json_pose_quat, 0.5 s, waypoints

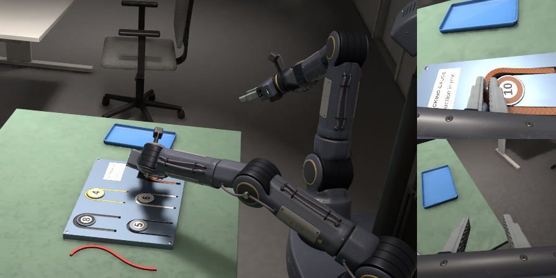R 207 -629 165, 67 -47 -58, -58 -82 0, 50. L 553 -384 41, 4 -79 -61, -93 19 -31, 8. Camera 659 1161 989, -16 -86 -48, -99 14 8
{"right": {"position": [0.207, -0.629, 0.165], "rotation": [0.138, 0.846, -0.270, 0.439], "gripper": 0.050}, "left": {"position": [0.553, -0.384, 0.041], "rotation": [0.233, 0.515, -0.734, 0.376], "gripper": 0.008}}

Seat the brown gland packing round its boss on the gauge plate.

{"left": {"position": [0.551, -0.384, 0.041], "gripper": 0.023}}
